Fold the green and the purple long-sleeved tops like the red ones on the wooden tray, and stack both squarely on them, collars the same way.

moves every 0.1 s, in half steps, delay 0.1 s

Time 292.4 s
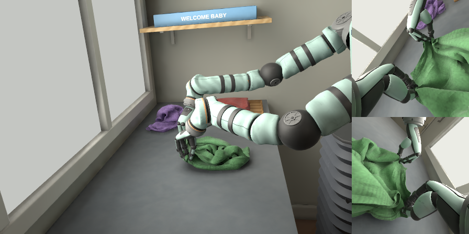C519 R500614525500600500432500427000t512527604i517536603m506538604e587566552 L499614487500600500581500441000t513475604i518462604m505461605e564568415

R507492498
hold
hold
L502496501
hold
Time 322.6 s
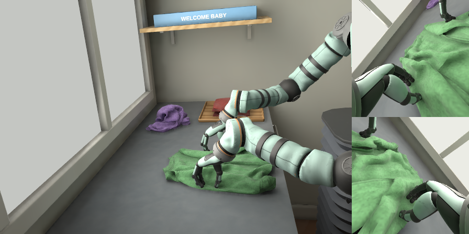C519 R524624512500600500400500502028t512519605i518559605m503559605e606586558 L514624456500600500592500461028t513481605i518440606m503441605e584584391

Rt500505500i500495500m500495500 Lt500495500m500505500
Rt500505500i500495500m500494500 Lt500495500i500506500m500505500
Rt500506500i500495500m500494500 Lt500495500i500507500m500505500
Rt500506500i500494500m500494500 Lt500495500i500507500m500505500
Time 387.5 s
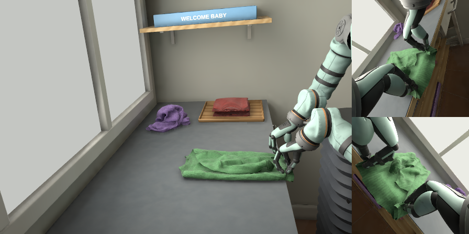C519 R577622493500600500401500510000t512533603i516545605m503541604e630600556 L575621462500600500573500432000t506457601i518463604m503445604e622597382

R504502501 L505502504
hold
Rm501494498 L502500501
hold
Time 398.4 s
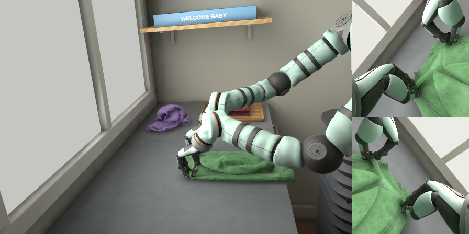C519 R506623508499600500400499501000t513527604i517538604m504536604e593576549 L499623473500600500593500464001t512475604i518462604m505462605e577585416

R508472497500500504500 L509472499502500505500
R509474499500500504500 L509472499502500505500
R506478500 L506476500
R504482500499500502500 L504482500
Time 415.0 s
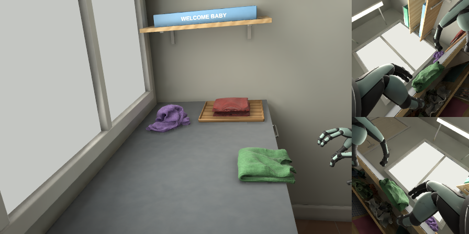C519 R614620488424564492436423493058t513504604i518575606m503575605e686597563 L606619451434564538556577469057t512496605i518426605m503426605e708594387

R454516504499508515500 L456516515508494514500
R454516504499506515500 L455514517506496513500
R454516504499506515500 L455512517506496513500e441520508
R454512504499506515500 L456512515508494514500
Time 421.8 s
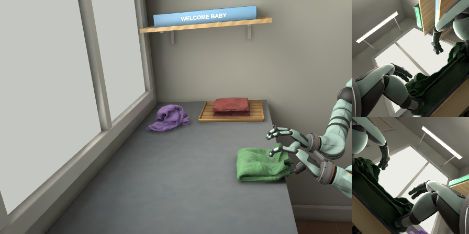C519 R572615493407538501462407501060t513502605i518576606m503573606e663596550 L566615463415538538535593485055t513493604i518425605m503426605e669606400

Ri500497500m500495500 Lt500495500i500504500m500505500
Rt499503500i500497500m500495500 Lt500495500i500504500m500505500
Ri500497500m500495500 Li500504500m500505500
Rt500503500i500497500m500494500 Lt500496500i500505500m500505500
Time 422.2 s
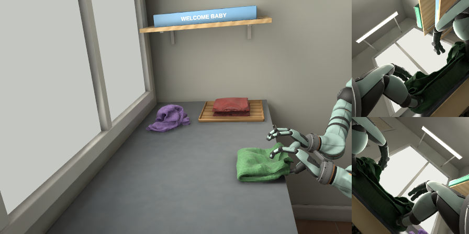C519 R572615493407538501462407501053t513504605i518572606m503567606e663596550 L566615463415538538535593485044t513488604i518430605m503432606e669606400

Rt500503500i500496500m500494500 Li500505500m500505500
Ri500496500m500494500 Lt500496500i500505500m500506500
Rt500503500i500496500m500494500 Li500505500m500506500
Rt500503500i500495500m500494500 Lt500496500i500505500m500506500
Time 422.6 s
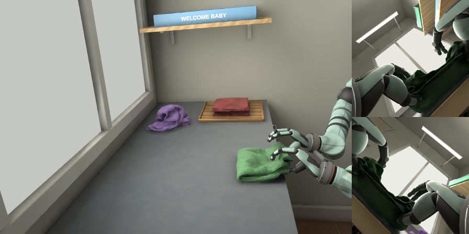C519 R572615493407538501462407501044t513507605i518568606m503560606e663596550 L566615463415538538535593485035t513484604i518436606m503438606e669606400

Rt500503500i500495500m500494500 Li500506500m500506500
Rt500504500i500494500m500494500 Lt500496500i500506500m500506500
Rt500505500i500494500m500494500 Lt500496500i500506500m500506500
Rt500505500i500493500m500494500 Lt500496500i500506500m500506500
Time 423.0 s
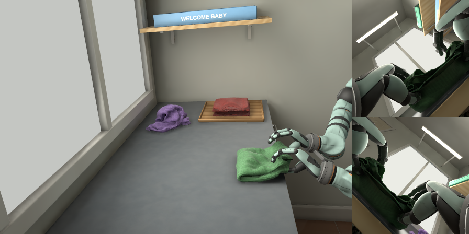C519 R572615493407538501462407501035t513510605i518562606m503553606e663596550 L566615463415538538535593485024t513481604i518442606m503446606e669606400

Rt500506500i500493500m500494500 Lt500496500i500506500m500506500
Rt500506500i500493500m500494500 Lt500495500i500506500m500506500
Rt500507499i500493499m500494499 Li500506500m500506500
Rt500507499i500493499m500494499 Lt499495500i500506500m500506500
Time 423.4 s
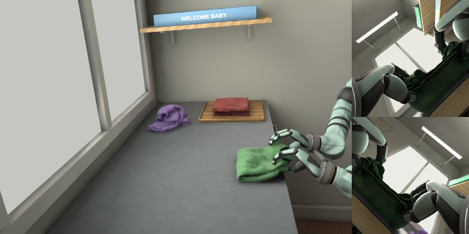C519 R572615493407538501462407501021t513516605i518554606m503546606e663596550 L566615463415538538535593485013t513477605i518449606m503453606e669606400

Rt500507500i500494500m500494500 Lt499495500i500507500m500506500
Lt500494500i500507499m500506499
Rt500505500i500495500m500497500 Lt500493499i500507498
Rt500507499i500494499 Lt500492498m501505498
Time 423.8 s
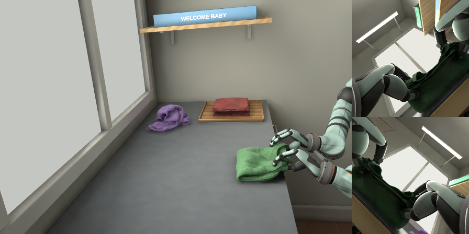C519 R572615493407538501462407501008t513523605i518547606m503540606e663596550 L566615463415538538535593485005t513475605i518455606m503458607e669606400

Rt500508499i500494499 Lt501481494i499512496m501508496
Rt500508500i500494499 Lt503472489i498517492m502511494
Rt500503500 Lt503469486i497519490m502512493
Rt501510498m501496498 Lm503512493
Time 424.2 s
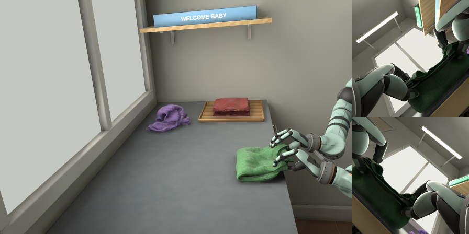C519 R572615493407538501462407501005t513524606i518543606m503540607e663596550 L566615462415538538535593485003t513474605i519458605m502459607e669606400

Rt502522493i498489495m501492495
Rt503532487i498484492m501489493
Rt504533486i498482491m501488493
R502498501 L500500500i497519490
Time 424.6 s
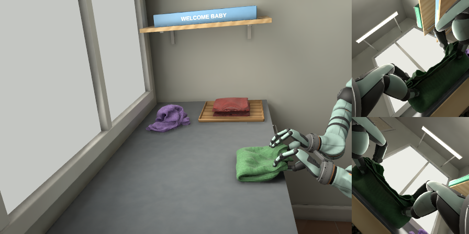C519 R572615493407538501462407501003t511525606i515541605m503540606e663596550 L566615463415538538535593485002t513473605i518458605m502459607e669606400

R502500501
hold
R501500498t504533486 L503498499
L503500499
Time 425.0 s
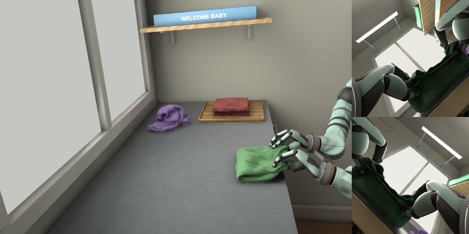C519 R572615493407538501462407501003t512525606i518539605m503541607e663596550 L566615463415538538535593485002t513473605i518458605m502459607e669606400

hold
R502498501 L502498501
R502500501 L502498501
L502500501
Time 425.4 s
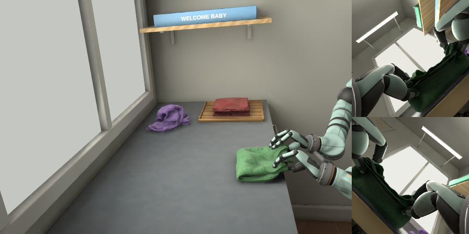C519 R572615493407538501462407501003t512525606i518539605m503541607e663596550 L566615462415538538535593485002t513473605i518458605m502459607e669606400

hold
R502498501
R502500501 L500498500
L500500500
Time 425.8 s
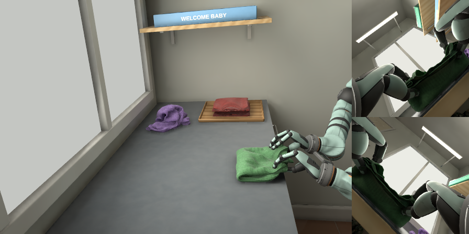C519 R572616493407538501462407501003t512525606i518539605m503541607e663596550 L566616462415538538535593485002t513473605i518458605m502459607e668606400

R501500498
hold
L503500499
R502498501
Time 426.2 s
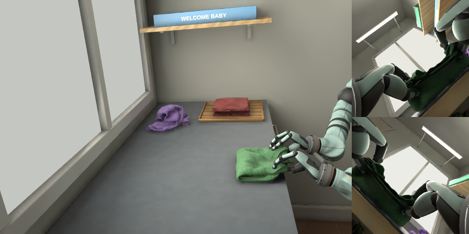C519 R572616493407538501462407501003t512525606i518539605m503541607e663596549 L566616463415538538535593485002t513473605i518458605m502459607e668606400

R502500501 L502500501
hold
hold
R500500500 L502498501
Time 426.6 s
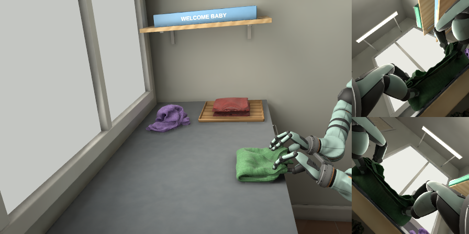C519 R572617493407538501462407501003t512525606i518539605m503541607e663596549 L566617463415538538535593485002t513473605i518458605m502459607e668606400

L502500501
hold
R502498501 L501498498
R502500501 L501500498
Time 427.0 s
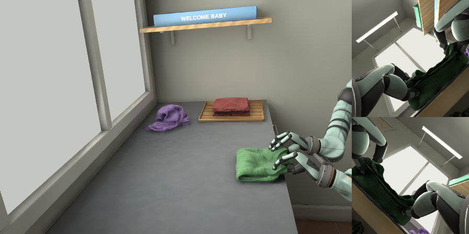C519 R572617493407538501462407501003t512525606i518539605m503541607e663597549 L566617463415538538535593485002t513473605i518458605m502459607e668606400

Re493496502
L502498501
R503500499 L502498501
hold
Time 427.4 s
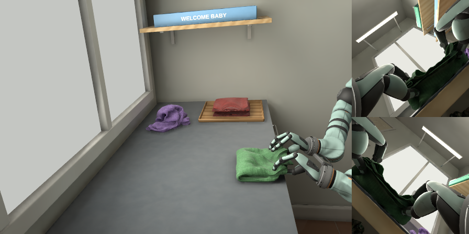C519 R572618493407538501462407501003t512525606i518539605m503541607e662596549 L566618462415538538535593485002t513473605i518458605m502459607e668606400

hold
R500496500
hold
hold
hold
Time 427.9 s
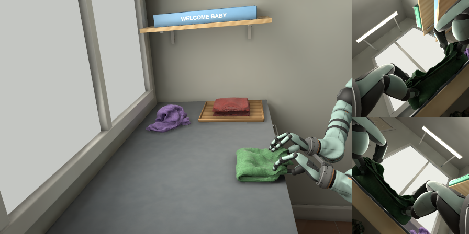C519 R572618493407538501462407501003t512525606i518539605m503541607e662596549 L566618463415538538535593485002t513473605i518458605m502459607e668606400

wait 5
R502494501 L500494500
R500490500 L500490500
R500484500501500498500 L500482500
R497476501 L497476501498502499500
R495468502 L495470502499502497500
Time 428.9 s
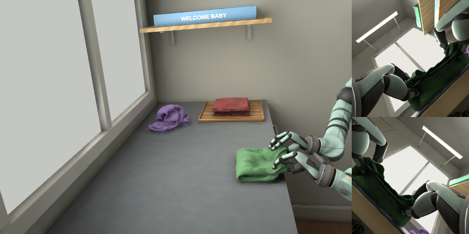C519 R572616493408538501462408501003t512525606i518539605m503541607e662596550 L566616463415538538535593485002t513473605i518458605m502459607e668606400

R492462503499500497500 L491462501
R489456502500500496500 L489456502499502497500
R485450501 L486450503497502497500
R479450505500500496500 L481448504498500495500
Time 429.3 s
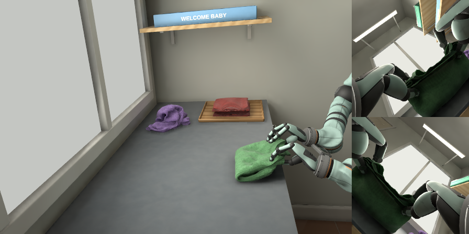C519 R569609494409541501459409501003t512525606i518539605m503541607e661594552 L563609463417540539536592483002t513473605i518458605m502459607e668606401

R474450507500500496500e473482513 L476450506
R470450506500500496500e470478512 L472452506498500495500
R468452505500500494500 L468452505496500494500
R472452506500500494500 L470452506498500495500
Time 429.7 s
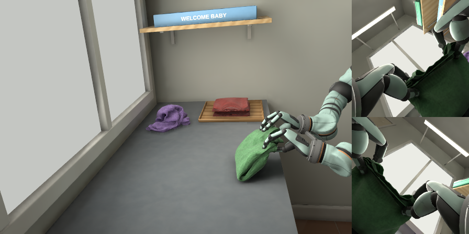C519 R563598495410544501456410501003t512525606i518539605m503541607e656591555 L558599464419544538540590482002t513473605i518458605m502459607e667606409

R478452507500502494500 L472450506498500495500
R483448506500506494500 L471448508496504494500e461492528
R485446507500510494500 L472446513496510494500e444492500
R486448510498514493500 L473448513498514493500e436490482
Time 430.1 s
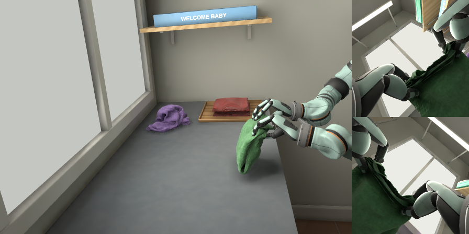C519 R558588496413549503451413502003t512525606i518539605m503541607e651587556 L551588466421549538544587479002t513473605i518458605m502459607e661605418

R491454512498518493500 L475454514498516493500
R500464511500520494500 L482464514497518497500e436484461
R507474511500520496500 L489474517497520497500e439480447
R511480511499520497500 L495478519497520497500t503469486e439474440
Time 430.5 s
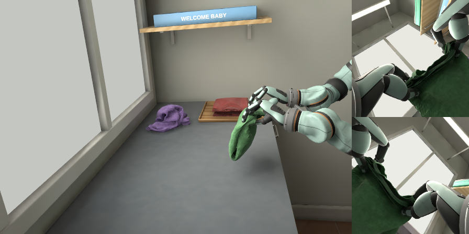C519 R556579499417554513447416509003t511525606i518539605m503541607e648587551 L545579470429553546545585471002t513473605i518458605m502459606e647602412

R515482512499520497500 L496480522497520497500e437468440
R517484513500522496500 L495484524499522497500e437464446
R519484512499524497500 L496486526499524497500
R520486514501524498500 L498488527498524499500
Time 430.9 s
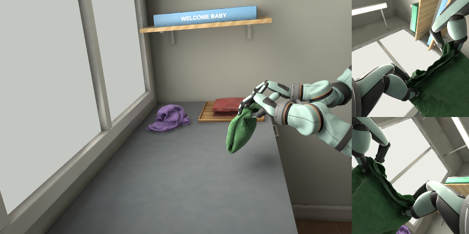C519 R558576502421556525446417518003t511525606i518539605m503541607e649590545 L544576475438556556541583463002t514473605i518458605m502459606e634596400

R520488514501522498500e502508471 L500488528498524499500
R521490512500522500500e502506471 L502488529498524499500
R519494512500522500500e503508469 L502490529500524500500
R517494513500522500500 L504492529500522500500
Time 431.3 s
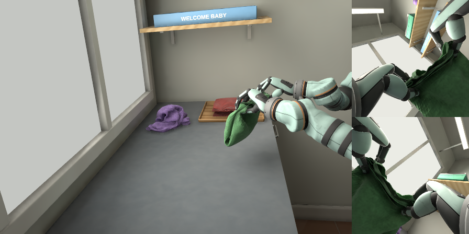C519 R562574506428557538449418527003t511525606i518539604m503541607e651593538 L543574481450557565535582455002t514473605i518458605m502459606e621585390

R515494512500520500500 L503492531500520500500
R515494510500520500500 L499494525499518497500
R515496512500520500500 L495496518499518497500
R515496512500520500500 L502494522500522500500
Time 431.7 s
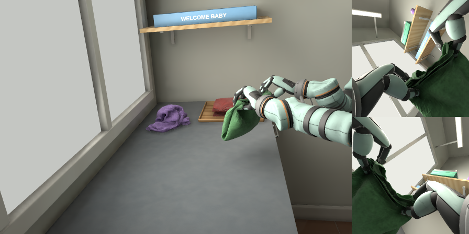C519 R566573508435558549454418535003t511525606i518539604m503541607e652594532 L543574488460557572528582451002t514473605i518458605m502460606e604557383

R515496512500520500500 L506494528497522501500
R515496510500518500500 L506496528497520501500
R514496508500516500500 L503498525498518499500
R511496506500514500500e493496489 L505496521498514499500
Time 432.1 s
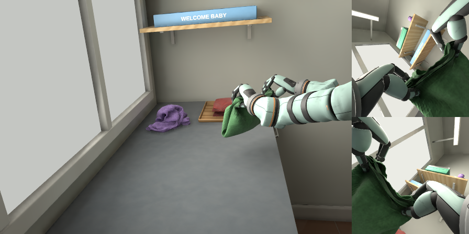C519 R569573511443558558459418541003t511525606i518539604m503541607e653595526 L543573493471557577519582447002t514473605i518458605m502460606e596541390

R508496507500510500500e491494496 L504496517498510499500
R506496507500506500500e493494502 L504498512500508500500
R505496504500504500500e492494503 L503496508500506500500
Re493496502
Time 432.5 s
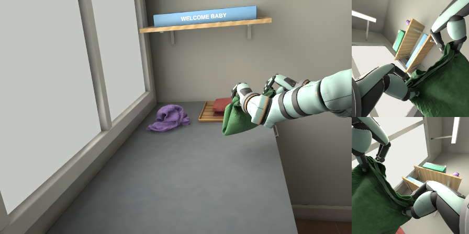C519 R570573512448558563463418544003t510525606i518539604m503541607e652594524 L543573497479557579515582445002t514473605i518458605m502460606e594537396

hold
hold
hold
hold
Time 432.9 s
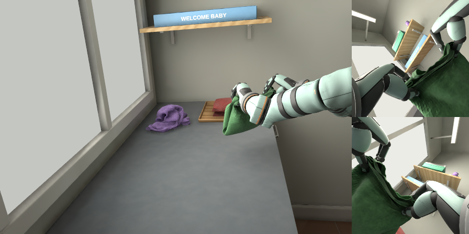C519 R570573512448558563463418544003t510525606i518539604m503541607e651594524 L543573497480557579515582445002t514473605i518458605m502460606e594537397

L506498502
R504496501
L504496501
R504498501
hold
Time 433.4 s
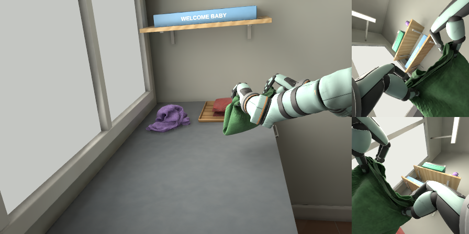C519 R571573513448558563463418544003t510525606i518539604m503541607e651594525 L543573497480557579515582445002t514473605i518458605m502460606e594537397

hold
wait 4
B501500499
B506499492
B515498480
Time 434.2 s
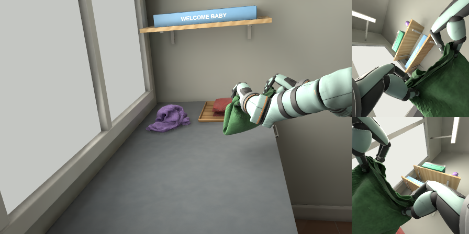C519 R571573513448558563463418544003t510525606i518539604m503541607e652594525 L543573498480557580514582445002t514473605i518458605m502460606e594537397

B524496468
B532494457
B539492448
B545491439
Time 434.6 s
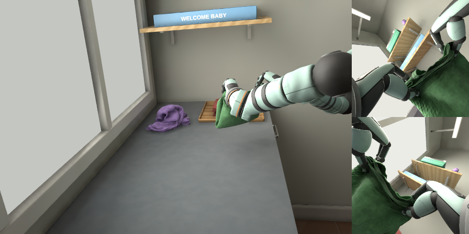C519 R565573531456558569468418548003t510525606i518539604m503541607e648594532 L537573519489557581508582443002t514473605i518458605m502460606e579537411

B550489432
B554488428
B555488426
Ri497484491 B555488425
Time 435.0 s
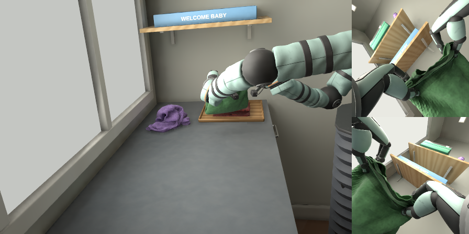C519 R561573567471558576479418554003t510525606i518539604m503541607e642594550 L530573561507557582496582443002t514473605i518458605m502460606e550537445

B554488426
Rt506534485 B552489430
B548490436
B542491443
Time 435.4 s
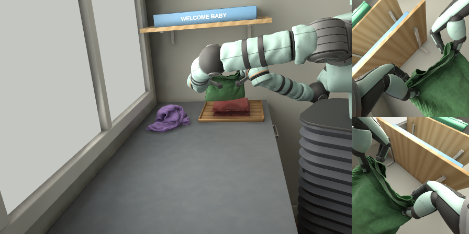C519 R565573605489558581491418557002t510525605i518538604m503541607e640594570 L533573606525557578483582445001t515473605i518458605m502460606e526537488

B535493452
B527495463
B519497474
B510499486
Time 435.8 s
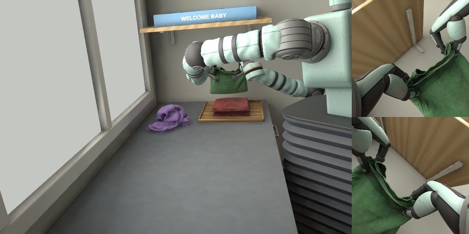C519 R571573627500558582499418558002t509525605i518538604m503541607e642594584 L540573633535558574476582448001t515473605i518458605m503460606e516537520

hold
hold
hold
hold
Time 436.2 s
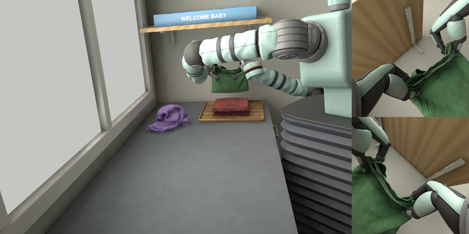C519 R573573628501557582500418557002t509525605i518538604m503541607e642594586 L542573634536557574475582448001t515473605i518458605m503460606e515537525

hold
hold
hold
hold
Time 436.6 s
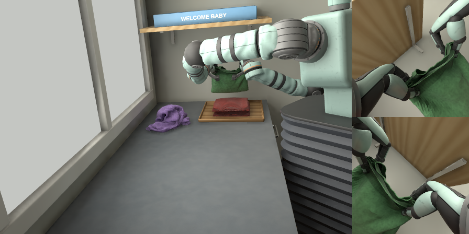C519 R572573629501558582500418558002t509525605i518538604m503541607e642594586 L541573635536557574475582448001t515473605i518458605m503460606e516537525

hold
hold
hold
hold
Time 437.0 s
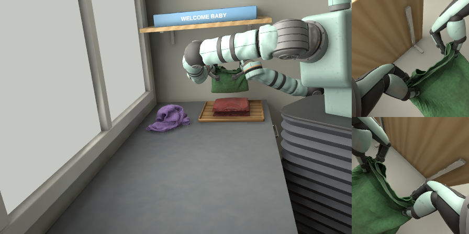C519 R572573629501558582500418558002t509525605i518538604m503541607e642594586 L542573635536557574475582448001t515473605i518458605m503460606e516537525

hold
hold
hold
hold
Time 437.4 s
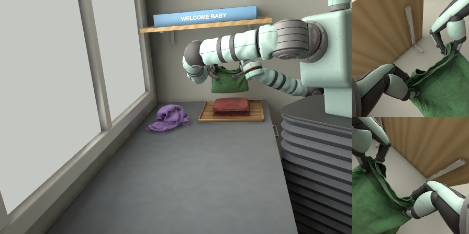C519 R572573629501558582500418558002t509525605i518538604m503541607e642594586 L542573635536557574475582448001t515473605i518458605m503460606e516537525

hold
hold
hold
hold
